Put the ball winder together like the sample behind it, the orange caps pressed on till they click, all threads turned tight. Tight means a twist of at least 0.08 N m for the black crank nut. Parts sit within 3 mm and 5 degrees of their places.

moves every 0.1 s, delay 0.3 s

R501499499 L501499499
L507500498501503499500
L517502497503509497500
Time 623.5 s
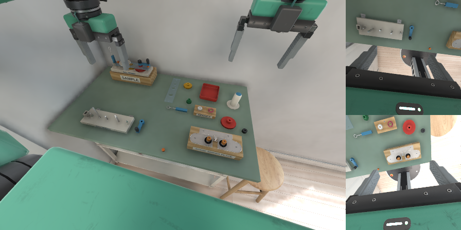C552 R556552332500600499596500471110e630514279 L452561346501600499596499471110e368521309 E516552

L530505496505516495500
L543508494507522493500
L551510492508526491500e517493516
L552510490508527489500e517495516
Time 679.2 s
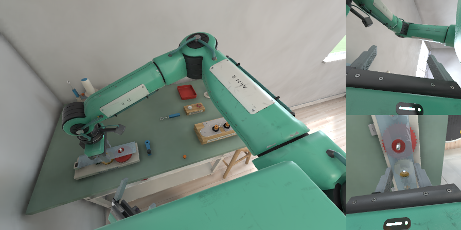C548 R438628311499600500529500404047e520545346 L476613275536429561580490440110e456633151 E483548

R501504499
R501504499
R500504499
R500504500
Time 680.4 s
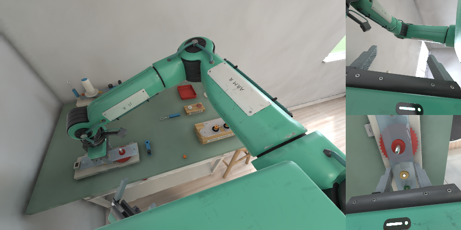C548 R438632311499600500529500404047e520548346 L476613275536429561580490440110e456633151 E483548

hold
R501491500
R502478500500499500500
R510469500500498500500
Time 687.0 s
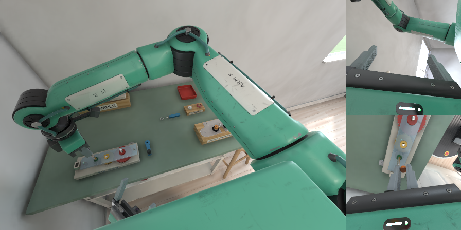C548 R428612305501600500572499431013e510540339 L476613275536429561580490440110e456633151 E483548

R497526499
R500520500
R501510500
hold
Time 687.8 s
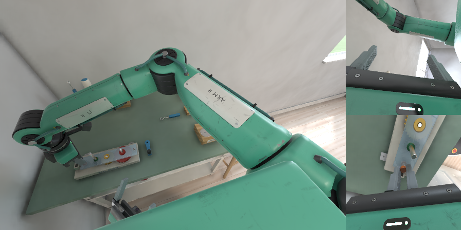C548 R415628304500600500573500431013e500551334 L476613275536429561580490440110e456633151 E483548

R502499500
R503499500
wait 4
R501500499
R501502499
R501503499
R501504500
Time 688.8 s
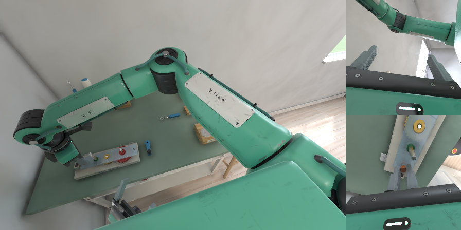C548 R415628304500600500573500431013e500551334 L476613275536429561580490440110e456633151 E483548

R501504500
R501504499
R501504499
R501507499
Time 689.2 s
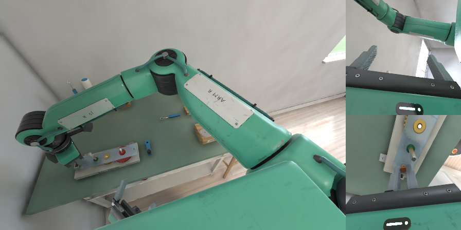C548 R415629304500600500573500431013e500552334 L476613275536429561580490440110e456633151 E483548

R501509499
R501509499
hold
hold
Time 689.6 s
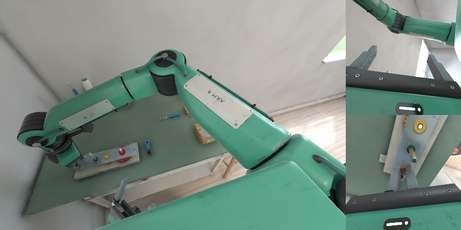C548 R415630304500600501572501431013e500552335 L476613275536429561580490440110e456633151 E483548

hold
R501504500
R501501500500500500510
R501500500500500500509
hold
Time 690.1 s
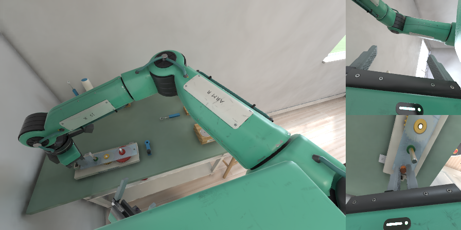C548 R415631304500600500573500431013e499552335 L476613276536429561580490440110e456633152 E483548

hold
R502496498
R502485499
R502472500
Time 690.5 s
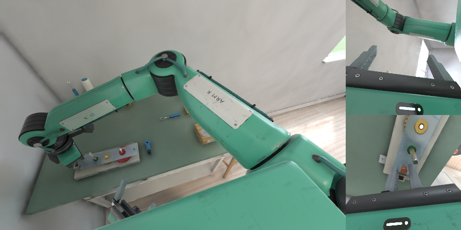C548 R415631304500600500573500431022e500552334 L476613275536429561580490440110e456633151 E483548

R506463504
R512460509
R522466519
R532475528e535482518
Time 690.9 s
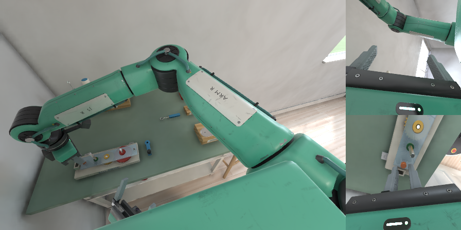C548 R416625304500600500573500431022e501549335 L476613275536429561580490440110e456633151 E483548

R538487534
R541496536500500500503
R541500536
R541500536
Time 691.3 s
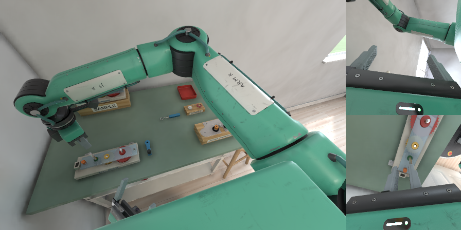C548 R426610314499600500572501431022e512540340 L476613275536429561580490440110e456633151 E483548

R541501537
R541501537
R541501536
R540501536
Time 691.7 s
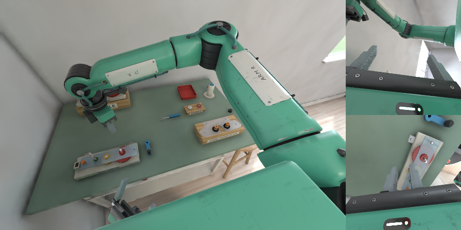C548 R444610330499600500573501431025e532539349 L476613275536429561580490440110e456633151 E483548

R540501536e542501504
R540500537500499500503e541501502
R540500537e539502500
R541501536
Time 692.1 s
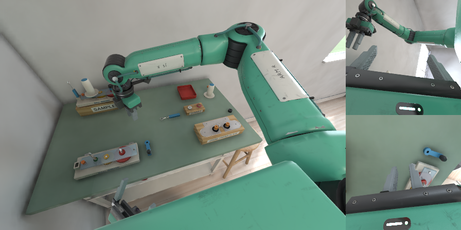C548 R460611345499600500573501431025e552541353 L476613275536429561580490440110e456633151 E483548

R540500536
R540500537
R540501537
R540501536
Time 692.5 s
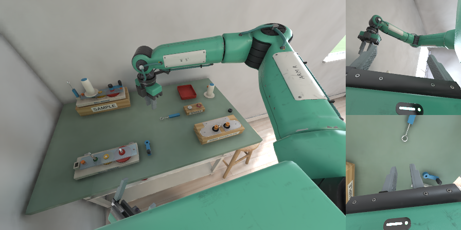C548 R478611361499600500573501432028e570542353 L476613275536429561580490440110e456633151 E483548

R539500536e525501494
R539500536501500499503
R539500536
R540501536500500500500
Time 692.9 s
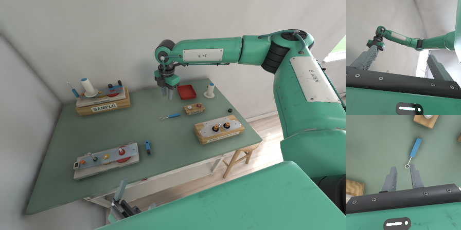C548 R498612380499600500573500432028e584545351 L476613275536429561580490440110e456633151 E483548

R539500536
R539500536
R539501536
R539501536
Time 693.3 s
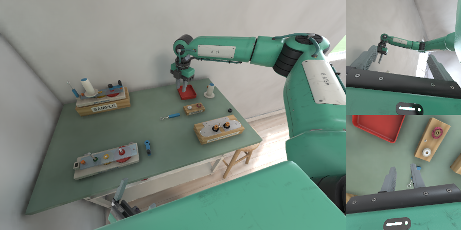C548 R514613394500600500573500432031e594546348 L476613275536429561580490440110e456633151 E483548

R539500537e502501499
R539500536501500500503
R539499536
R539501536
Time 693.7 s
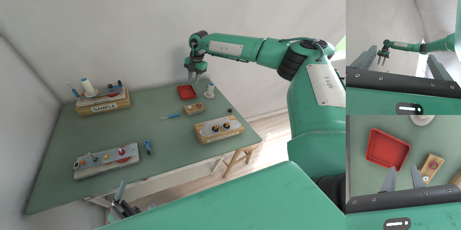C548 R533614413499600500573500432031e598549347 L476613275536429561580490440110e456633151 E483548

R538507535
R534513532
R524521523
R513526514
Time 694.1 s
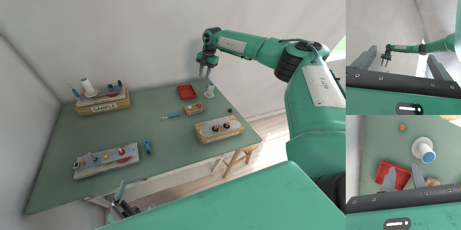C548 R551615429499600500573501432034e597551347 L476613275536429561580490440110e456633151 E483548

R506526506
R501521502
R500512499
hold
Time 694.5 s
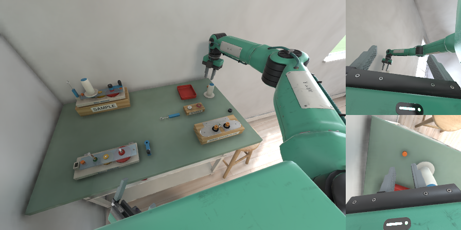C548 R561623438499600500573500432034e591557350 L476613275536429561580490440110e456633150 E483548

hold
R499498499
R499500499
R502508500
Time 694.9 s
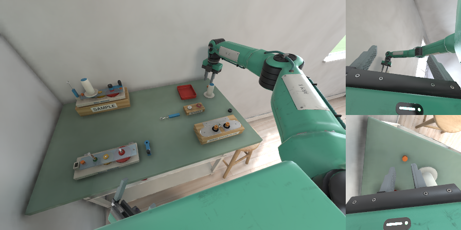C548 R562630438499600500573501432034e590561350 L476613275536429561580490440110e456633150 E483548

R505517500500501499500
R505521500
R503519500
R501513499
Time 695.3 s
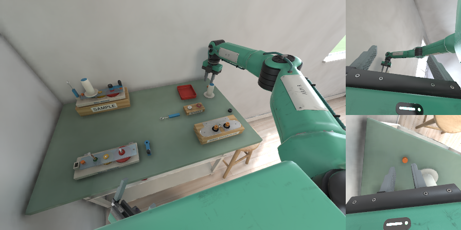C548 R563633439500600500573501432034e590562351 L476613275536429561580490440110e456633151 E483548

R500508498
R500502499500500500500
hold
hold
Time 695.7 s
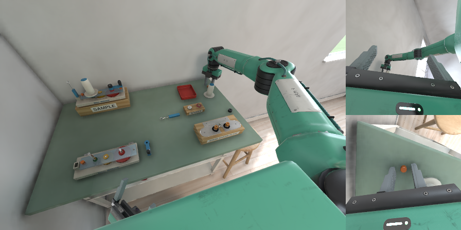C548 R564640439500600500573500431034e588566351 L476613275536429561580490440110e456633150 E483548

R499499498
R499499498500500500466
hold
hold
hold
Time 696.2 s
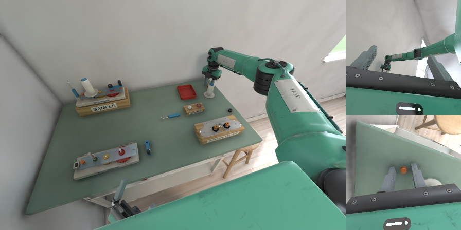C548 R564641439500600500573500431034e588567351 L476613275536429561580490440110e456633151 E483548

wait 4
R498498498
hold
hold
R499498499
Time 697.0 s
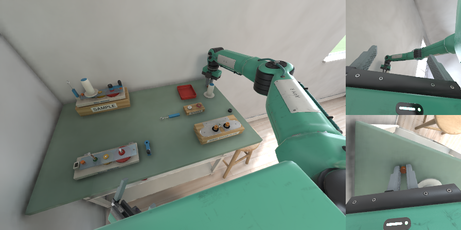C548 R564641439500600500573500431013e588567351 L476613275536429561580490440110e456633151 E483548

hold
R499497499
R500486499
R500472498
R499461497
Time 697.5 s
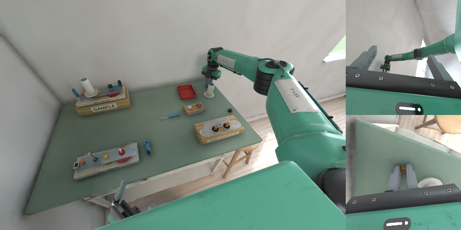C548 R563641439500600500573500431013e588567351 L476613275536429561580490440110e456633151 E483548

R497456495
R492457488e510475497
R484462480
R475473470
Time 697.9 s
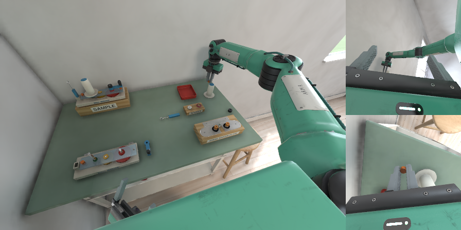C548 R563628439500600500573500431013e590562350 L476613275536429561580490440110e456633151 E483548

R469486461
R466496457
R464502456
R463504456
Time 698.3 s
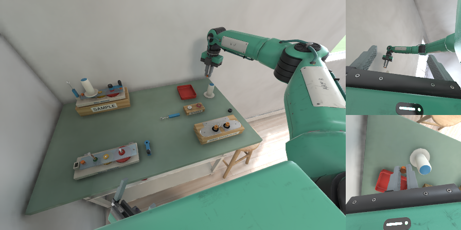C548 R555615429500600500573500431013e597552347 L476613275536429561580490440110e456633151 E483548

R464504456
R464504457e499496500
R464504457
R464504456
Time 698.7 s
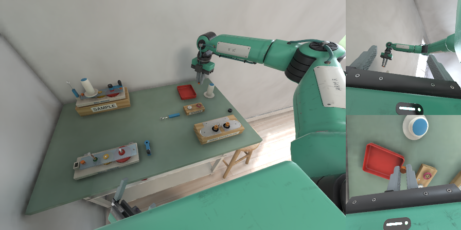C548 R539615410500600500573500431013e604550344 L476613275536429561580490440110e456633151 E483548

R463504456
R463504457
R464504457
R465504456e482496507
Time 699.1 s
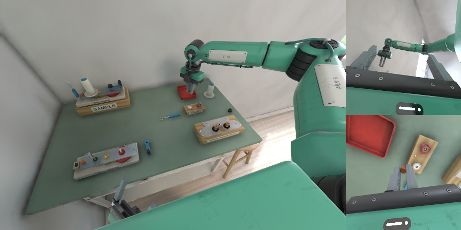C548 R526617394500600500573500431013e603548344 L476613275536429561580490440110e456633151 E483548

R465503457
R464503457500499500500
R464504457
R465504457
